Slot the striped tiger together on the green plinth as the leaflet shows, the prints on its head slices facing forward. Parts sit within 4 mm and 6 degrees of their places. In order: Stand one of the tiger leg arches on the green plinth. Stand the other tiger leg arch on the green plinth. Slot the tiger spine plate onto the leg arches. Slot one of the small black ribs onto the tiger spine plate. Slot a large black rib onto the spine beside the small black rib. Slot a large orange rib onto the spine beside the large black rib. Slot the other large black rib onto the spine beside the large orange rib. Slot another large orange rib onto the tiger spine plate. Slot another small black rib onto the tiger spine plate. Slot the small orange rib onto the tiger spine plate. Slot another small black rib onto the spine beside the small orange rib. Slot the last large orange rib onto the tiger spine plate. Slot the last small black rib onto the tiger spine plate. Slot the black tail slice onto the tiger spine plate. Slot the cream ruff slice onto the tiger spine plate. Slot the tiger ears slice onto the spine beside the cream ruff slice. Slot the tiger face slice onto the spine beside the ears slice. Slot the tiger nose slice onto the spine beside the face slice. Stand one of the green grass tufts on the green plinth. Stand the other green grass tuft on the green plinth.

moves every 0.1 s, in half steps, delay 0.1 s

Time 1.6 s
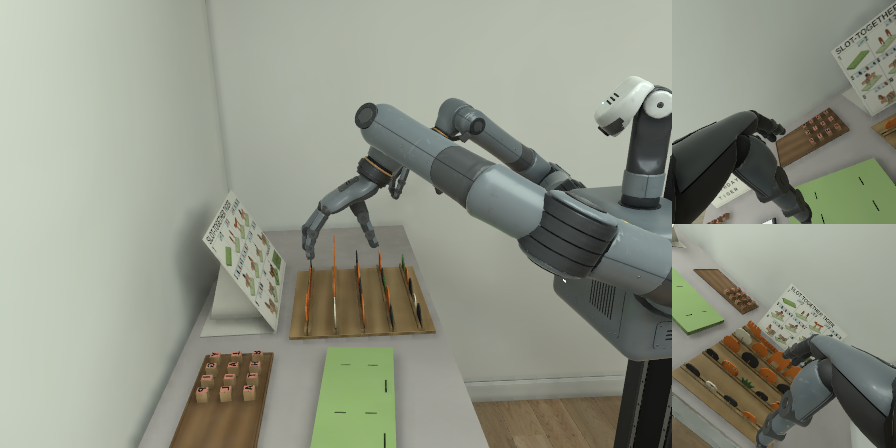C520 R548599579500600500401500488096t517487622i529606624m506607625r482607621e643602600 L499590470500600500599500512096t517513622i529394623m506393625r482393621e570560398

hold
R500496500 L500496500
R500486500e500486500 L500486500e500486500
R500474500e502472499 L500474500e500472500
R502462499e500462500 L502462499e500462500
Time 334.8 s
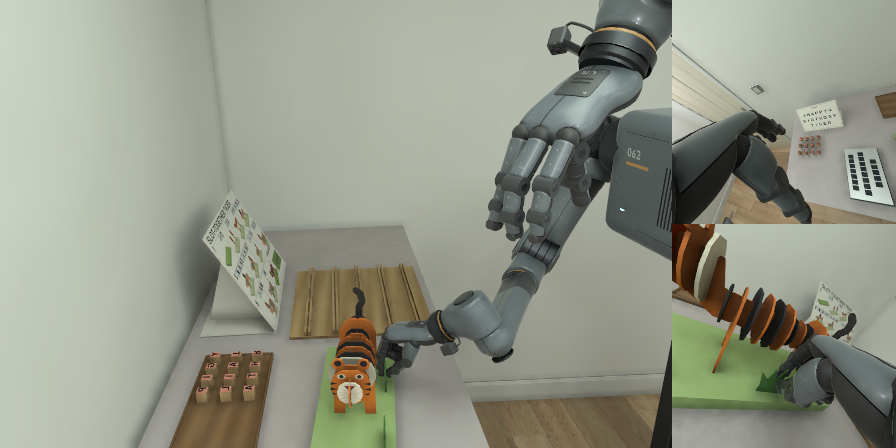C520 R521661471470595504418472549000t519547621i525560626m506536573r487535564e610624529 L551541370500600500582500557096t517513622i529394623m506393625r482393621e648526351

hold
hold
R501504502499500502500
R502510501499502504500
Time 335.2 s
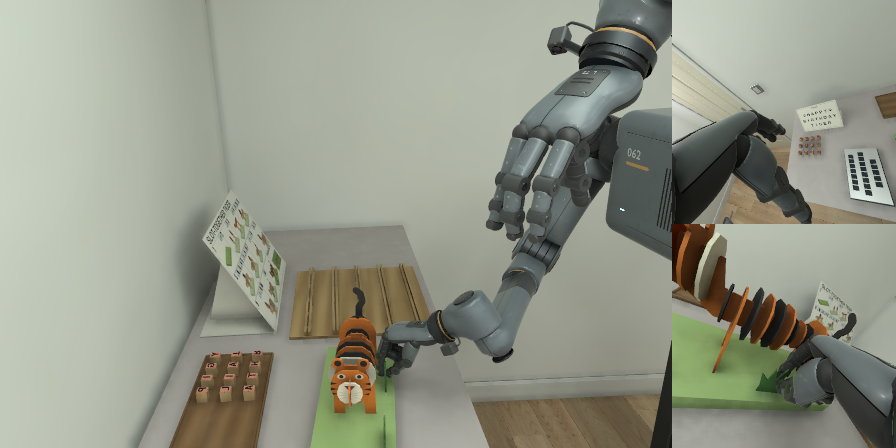C520 R521661471470595504418472549000t519547621i525560626m506536573r487535564e610624529 L551541370500600500582500557096t517513622i529394623m506393625r482393621e648526351

R502510499
R500510500
hold
hold
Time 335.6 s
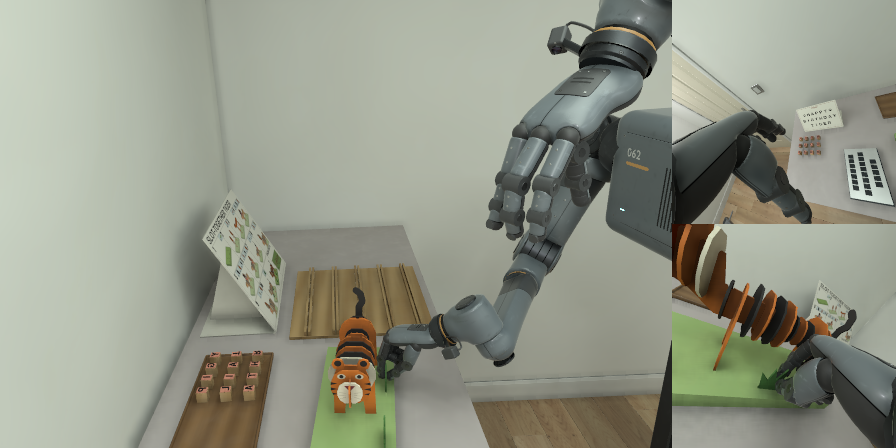C520 R521663471468595504418471550000t519547621i525560626m506536573r487535564e611624529 L552541370500600500582500557096t517513622i529394623m506393625r482393621e648526351

hold
hold
hold
Rt498493502i500505500
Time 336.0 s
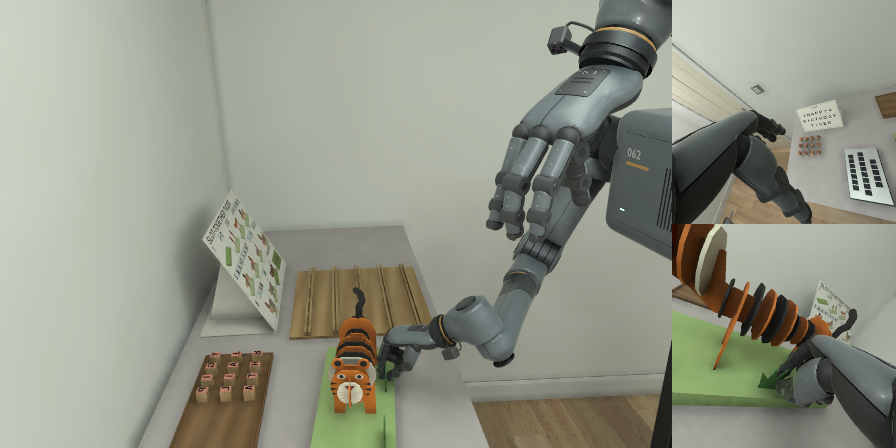C520 R521663471468595504418471550000t519547621i525560626m506536573r487535564e611624529 L552541370500600500582500557096t517513622i529394623m506393625r482393621e648526351

Rt497490503
Rt496487504
Rt499495502i500505500
Rt500501500i500505500
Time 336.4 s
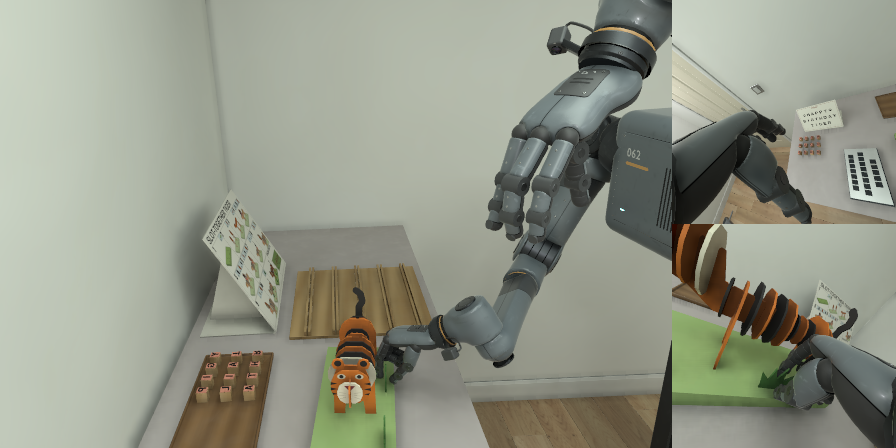C520 R521663471468595504418471550000t516536625i525565626m506536572r487535564e611624529 L551541370500600500582500557096t517513622i529394623m506393625r482393621e648526351

Rt501503499i500505500
Rt501502499i500505500
Ri500504499
hold
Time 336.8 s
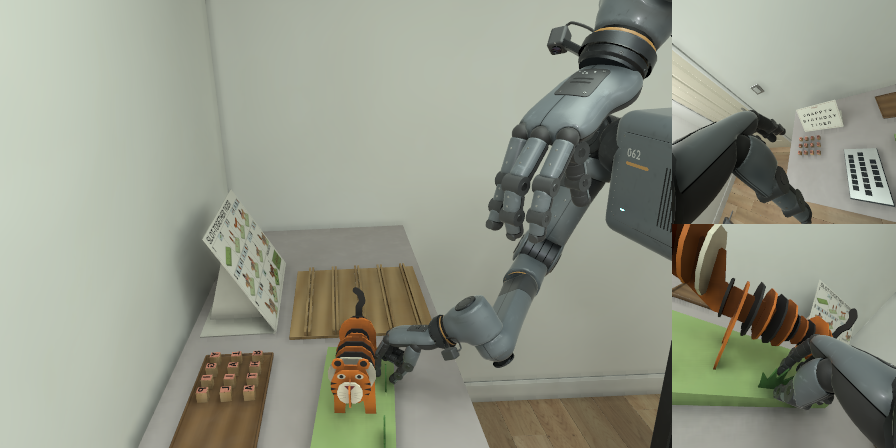C520 R521663471468595504418471550000t517539624i526571626m506536572r487535564e611624529 L551541370500600500582500557096t517513622i529394623m506393625r482393621e648526351

Ri500500499
hold
hold
R504476499
R510448499
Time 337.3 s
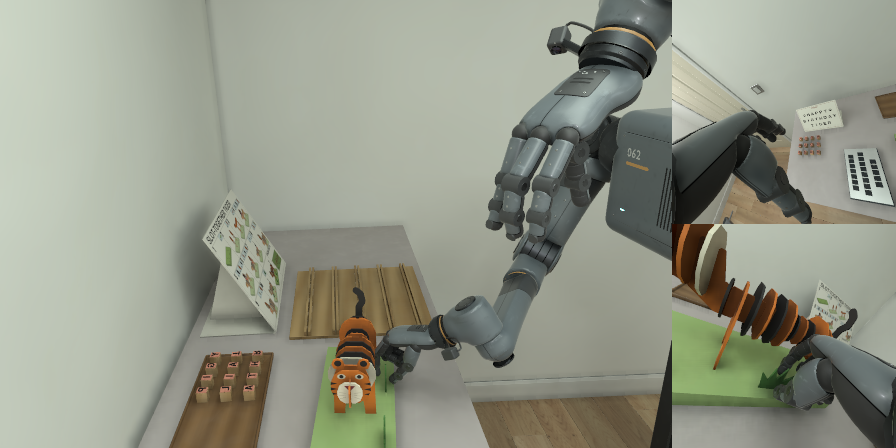C520 R521663471468595504418471550000t517539624i526572625m506536572r487535564e611624529 L551541370500600500582500557096t517513622i529394623m506393625r482393621e648526351

R516422500
R518404499e491496507
R514392498500500500500
R508390500
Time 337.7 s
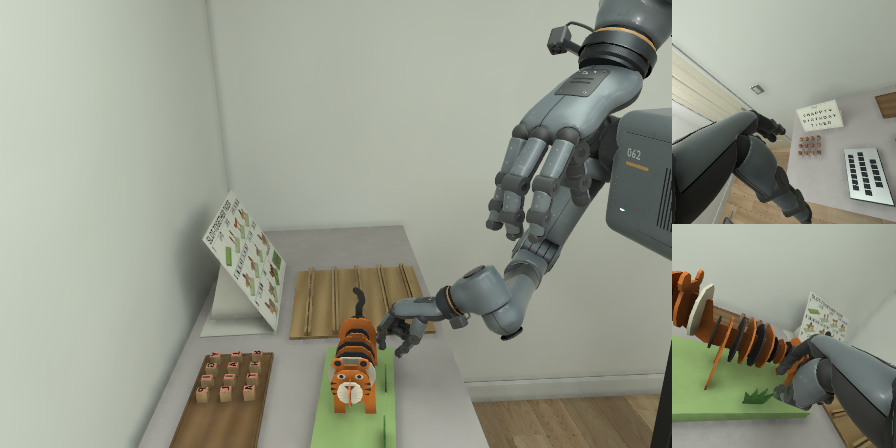C520 R524644471468595503418471550000t517539624i526572625m506536572r487535564e611624530 L552541370500600500582500557096t517513622i529394623m506393625r482393621e648526351

R504392499500500500500
R499398498e466484482
R500416500
R501440502
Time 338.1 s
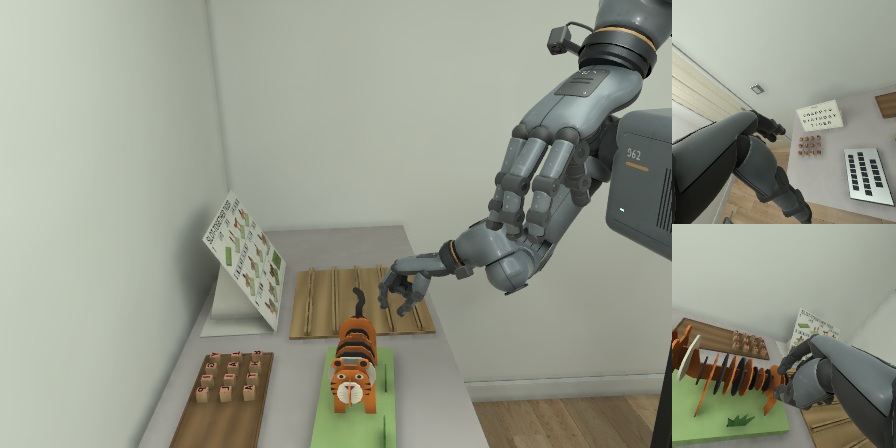C520 R525622470468595503418471550000t517539624i526572625m506536572r487535564e605621527 L551541370500600500582500557096t517513622i529394623m506393625r482393621e648526351

R500468500
hold
R500500500
hold
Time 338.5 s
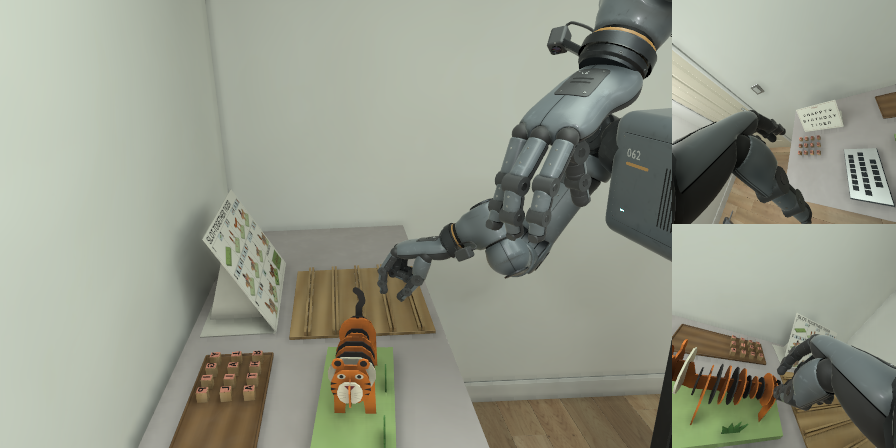C520 R525616471468595503418471550000t517539624i526572625m506536572r487535564e602620525 L551541370500600500582500557096t517513622i529394623m506393625r482393621e648526351

hold
hold
hold
hold
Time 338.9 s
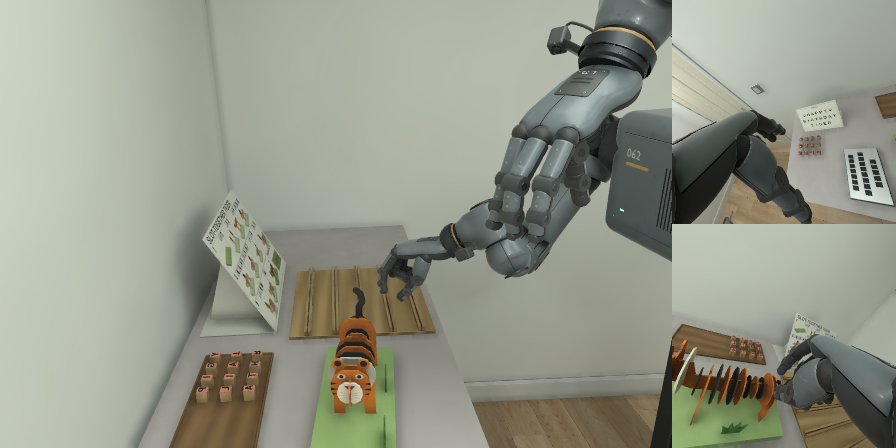C520 R525616471468595503418471550000t517539624i526572625m506536572r487535564e602620525 L551541370500600500582500557096t517513622i529394623m506393625r482393621e648526351

hold
hold
hold
hold
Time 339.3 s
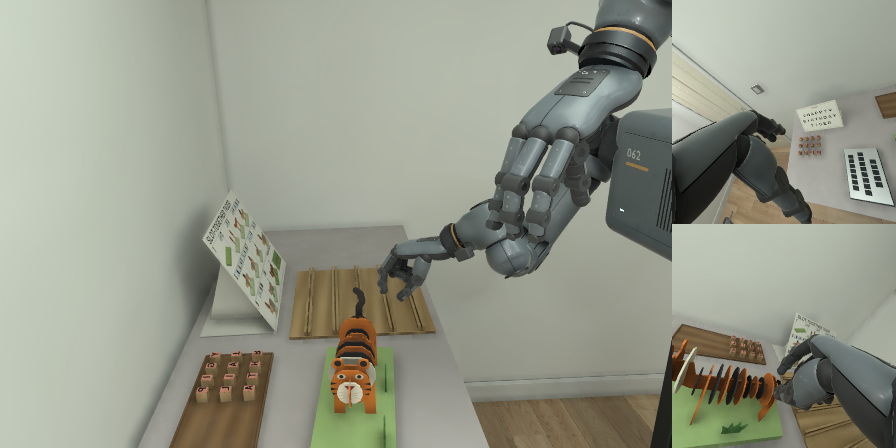C520 R525616471468595503418471550000t517539624i526572625m506536572r487535564e602620525 L551541370500600500582500557096t517513622i529394623m506393625r482393621e648526351

done
